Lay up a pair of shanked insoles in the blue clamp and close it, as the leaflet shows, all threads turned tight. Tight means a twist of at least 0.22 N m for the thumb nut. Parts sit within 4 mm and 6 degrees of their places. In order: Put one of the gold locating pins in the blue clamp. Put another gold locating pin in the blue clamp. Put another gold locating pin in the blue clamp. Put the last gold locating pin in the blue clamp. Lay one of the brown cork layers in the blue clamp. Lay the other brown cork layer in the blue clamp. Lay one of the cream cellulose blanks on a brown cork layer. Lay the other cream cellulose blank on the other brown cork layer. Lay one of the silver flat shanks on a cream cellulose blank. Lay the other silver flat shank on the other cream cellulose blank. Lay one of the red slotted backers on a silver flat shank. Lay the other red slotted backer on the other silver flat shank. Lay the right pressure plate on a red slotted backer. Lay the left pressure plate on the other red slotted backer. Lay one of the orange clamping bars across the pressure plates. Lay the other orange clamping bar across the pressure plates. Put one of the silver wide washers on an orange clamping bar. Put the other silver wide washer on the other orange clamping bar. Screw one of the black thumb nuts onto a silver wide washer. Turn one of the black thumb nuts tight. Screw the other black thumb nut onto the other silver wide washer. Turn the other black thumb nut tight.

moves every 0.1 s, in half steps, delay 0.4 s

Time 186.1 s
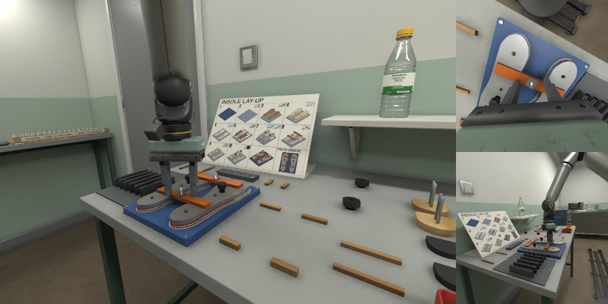C512 R472553364499600499401499513049e475421312

R568434498500472500500
R598456496500460500500
R615484494500454500500
R622500494500452500500
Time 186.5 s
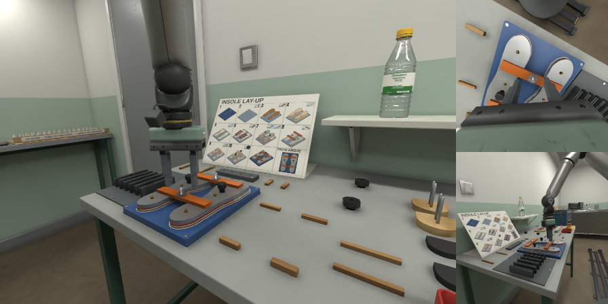C512 R473546363499600499401500511049e475417308

R623502493500450500500
R620502493500450500500e569546468
R622502494500452500500
R622500494501452498500
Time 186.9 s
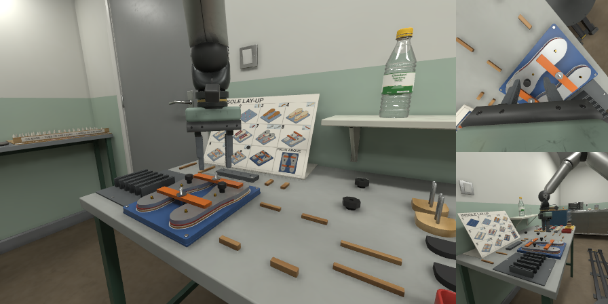C512 R495538363500600499402499480049e483417298

R622500494501450498500
R622500494501450498500
R622502494501450498500
R620504493501450498500
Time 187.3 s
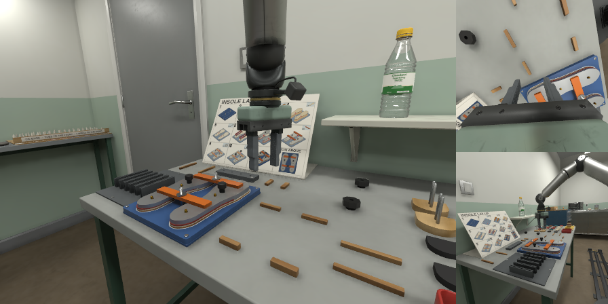C512 R525538361500600499419499442049e501430290

R615512494500452500500
R593544495500462500500
R567574497501472498500
R536576500
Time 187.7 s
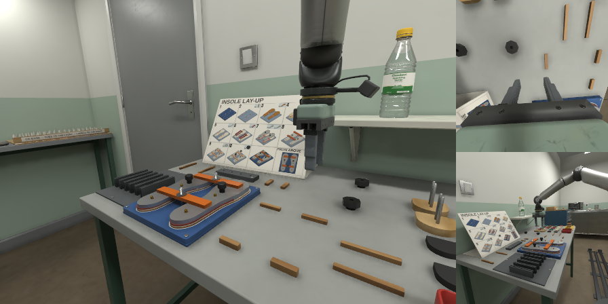C512 R549538360500600500442500418049e509439288

R509558502501496498500e512540507
R498532503e507522501
hold
hold
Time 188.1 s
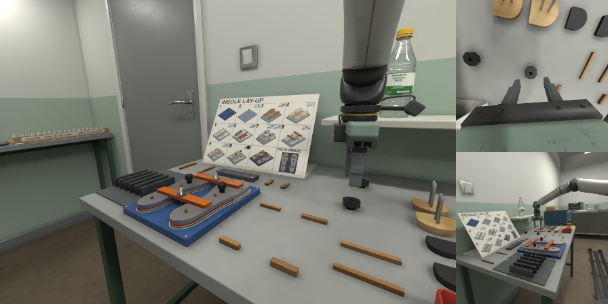C512 R567549359499600500465500406049e517457290

hold
R499516502
R499530502
R499532502
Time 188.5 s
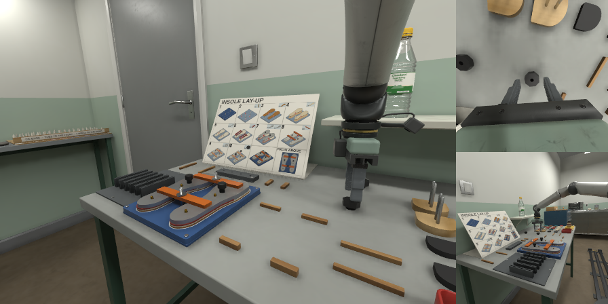C512 R568555359500600500466500406049e519463291

R498522499
R500512500
hold
hold
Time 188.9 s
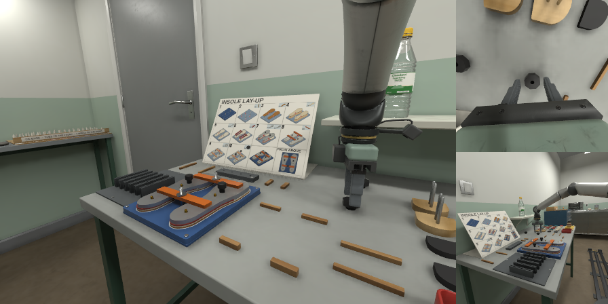C512 R568559359500600500466500406049e519464292

hold
R500500500500500500460
R500500500500500500460
R500500500500500500460
R500500500500500500490
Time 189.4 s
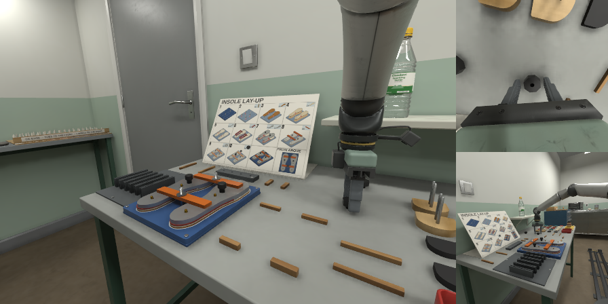C512 R567562359500600500466500406049e519466292

R500486500500500500490
R500462500500500500490
R496432499500498500500
R487406500500494500500
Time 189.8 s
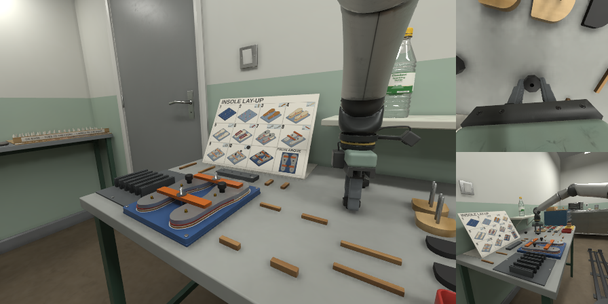C512 R567562359500600500466500406032e519466292

R459406503500484500500
R421432504499468502500e480430471
R394466505499456502500e480438471
R383488507499450502500e479448478
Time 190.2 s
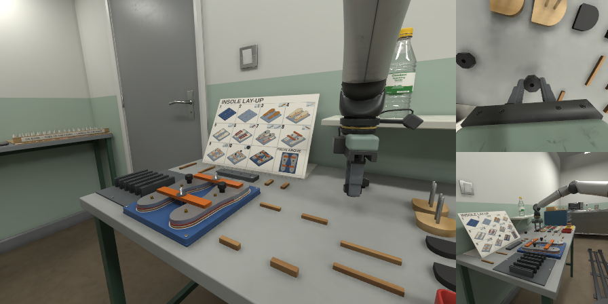C512 R567551359500600500467500406032e518461291

R377498507499448502500e480456484
R378500506500448500500e479462491
R377500507500450500500e480466497
R377500507499450502500
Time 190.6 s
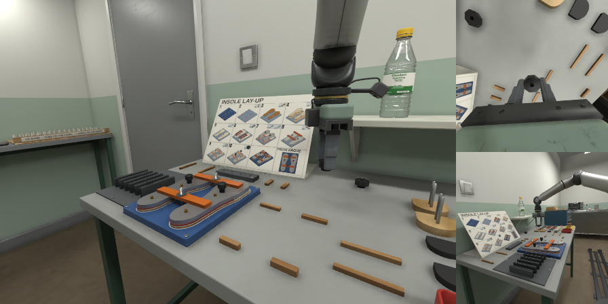C512 R549538360500600500492500400032e514446285

R380500507500448503500
R378500506500450503500
R377500507500450500500
R377500507500450500500
